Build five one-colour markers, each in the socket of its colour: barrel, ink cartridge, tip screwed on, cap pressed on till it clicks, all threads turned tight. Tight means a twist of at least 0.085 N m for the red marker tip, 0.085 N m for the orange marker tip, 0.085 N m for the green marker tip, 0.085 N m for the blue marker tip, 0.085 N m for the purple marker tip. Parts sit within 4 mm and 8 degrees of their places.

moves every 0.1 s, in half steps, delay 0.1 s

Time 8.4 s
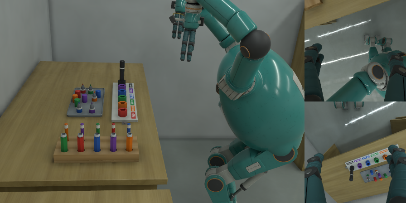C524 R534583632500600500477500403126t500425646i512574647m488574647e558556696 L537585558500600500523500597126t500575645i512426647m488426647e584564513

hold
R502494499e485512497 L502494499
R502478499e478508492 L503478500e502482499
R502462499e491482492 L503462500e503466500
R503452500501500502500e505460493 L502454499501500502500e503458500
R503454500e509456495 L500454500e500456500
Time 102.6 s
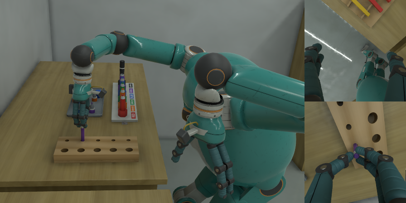C524 R447639509499600494485494401002t500489646i512508647m488508647e467587585 L532612406500600500434500575126t500575645i512426647m488426647e603576414

Rt500506497i500496498m500495498
hold
R500494500t500505498
R500464500
R501436502
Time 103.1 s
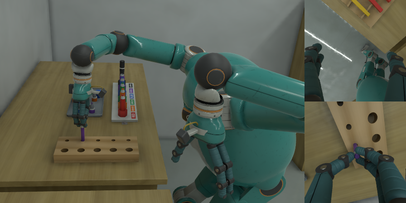C524 R447638509499600494485494401000t500491645i512508646m488508647e467587585 L532612406500600500434500575126t500575645i512426647m488426647e603576414

R503434516
R503450536500502500500
R509462571500504500500e505474566
R513470601500506500500
R515476617502508499500
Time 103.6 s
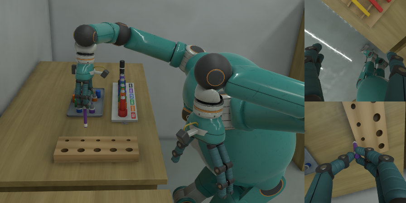C524 R448623521499600494483494402000t500491645i512508646m488508647e468579592 L532612406500600500434500575126t500575645i512426647m488426647e603576414

R516484624502508499500
R517486625502508499500e534494617
R516486627502506499500
R517488625502506499500
R516490627502508499500
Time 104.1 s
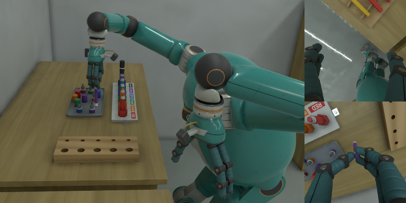C524 R452619555498600495476494403000t500491645i512508646m488508647e476578624 L532612406500600500434500575126t500575645i512426647m488426647e603576414

R516490627502508499500
R516492627502506499500e576502593
R517492625502506499500e584496584
R517492625502508499500
R517492625502508499500
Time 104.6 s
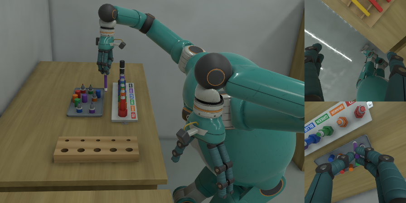C524 R457617589498600495470495405000t500491645i512508646m488508647e495578650 L532612406500600500434500575126t500575645i512426647m488426647e603576414

R516492627502508499500
R516492627502508499500
R516492627501506502500
R516492627501506502500
R516492621502508499500
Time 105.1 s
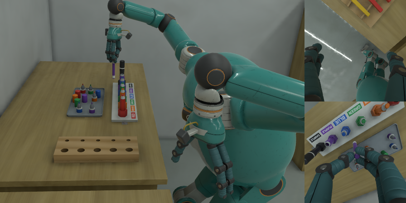C524 R461614624497600496463495407000t500491645i512508646m488508647e519580665 L532612406500600500434500575126t500575645i512426647m488426647e603576414

R515494604502506499500
R510496579503504500500
R505498545
R501500514
hold
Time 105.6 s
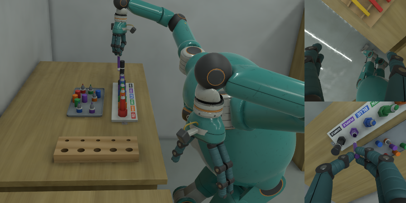C524 R464613645497600496460496409000t500491645i512508646m488508647e532580668 L532611406500600500434500575126t500575645i512426647m488426647e603576414

hold
R512502493498500501500
R524504488497502503500
R524506488497502503500
R516508492496500501500e517506505
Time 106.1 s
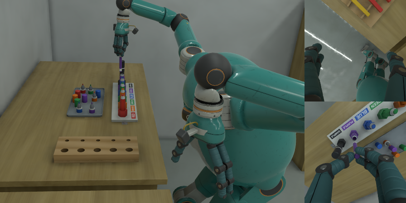C524 R467614643496600496459494409000t500491645i512508646m488508647e535580669 L532612406500600500434500575126t500575645i512426647m488426647e603576414

R507510496
R502510499
R500516500
R500518500
hold
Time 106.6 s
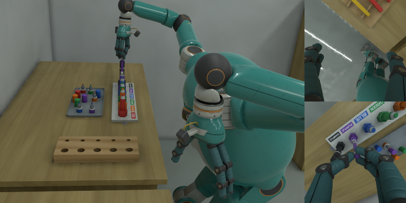C524 R468617643496600494459493409000t500491645i512508646m488508647e538580670 L532612406500600500434500575126t500575645i512426647m488426647e603576414

R500504500
hold
hold
R500512500
R500528500
R500542500
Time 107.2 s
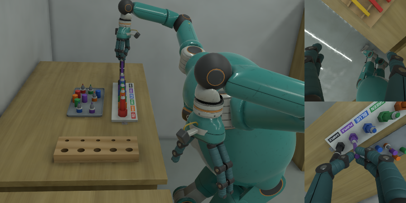C524 R468619643496600494459493409000t500491645i512508646m488508647e539580670 L532612406500600500434500575126t500575645i512426647m488426647e603576414

R500552500
R501554502
R501546502
R500534500
R500524500
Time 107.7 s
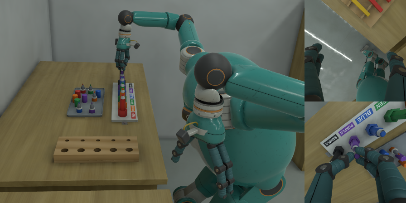C524 R468632643496600494459493409000t500491645i512508646m488508647e541580670 L532612406500600500434500575126t500575645i512426647m488426647e603576414

R500512500t500501499i500500499m500500499
R500504500t500495500i500506500m500506500
R500502500t500491501i500510501m500510500
R497496500t500491501i500510501m500510500
R487472497500496500500t500494500i500508501m500508500
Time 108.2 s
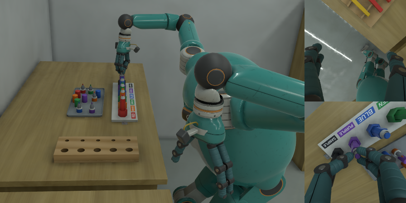C524 R468635643496600494459493409012t500485646i512514646m488514647e542580670 L532612406500600500434500575126t500575645i512426647m488426647e603576414

R472452494500492500500i500504500m500503500
R441464488502486499500i500501500
R414492483502480499500t500496500i500503500m500503500
R393524479502474499500t500495500i500504500m500504500
R383546480503472500500
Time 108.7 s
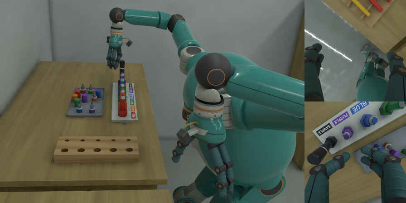C524 R453629640498600494471493405023t500479645i512520647m488520647e522582666 L532612406500600500434500575126t500575645i512426647m488426647e603576414

R379558478504472499500
R384560478504472499500e389524446
R400554481503476500500
R422540486501482502500
R457524494501490502500
